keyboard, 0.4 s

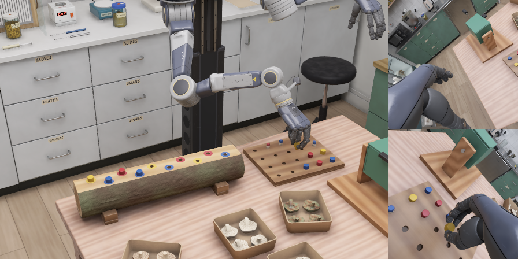R 338 968 1556, 0 100 0, 68 0 -73, 12, tips 15 32 125, 24 59 125, 6 59 126, -10 40 61, -21 40 55. L 583 679 1830, 0 100 0, -47 0 88, 96, tips 15 12 123, 21 -106 124, 4 -106 125, -13 -107 122, -28 -104 102. Base. Camera 1915, 0 51 86, 100 1 0

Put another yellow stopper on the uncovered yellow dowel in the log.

R> a68 r55 s24 e5 x12 thumb 1 1 -1 ring 0 1 -1 little 0 1 -2
